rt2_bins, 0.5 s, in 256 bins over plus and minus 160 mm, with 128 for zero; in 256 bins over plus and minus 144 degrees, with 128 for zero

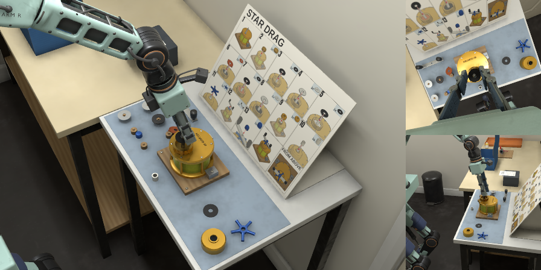R 559 -4 931, 26 -5 -97, -19 -98 0, 35. Base. Camera 116 -679 1857, 38 52 -76, 81 -58 1

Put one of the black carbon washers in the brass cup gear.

0 128 128 113 128 128 128 197 128 128 128
